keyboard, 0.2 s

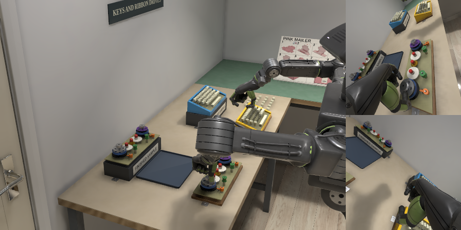R 310 687 1595, 0 100 1, -92 -1 40, 18, tips 17 24 107, 17 71 108, 6 44 74, -10 40 66, -22 39 59. L 129 798 1202, 0 100 1, 21 1 -98, 21, tips 17 -21 106, 17 -72 108, 6 -43 74, -10 -40 66, -21 -39 59. Base. Camera 1687, 0 41 91, 100 0 0

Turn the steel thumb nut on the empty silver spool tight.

L> q5
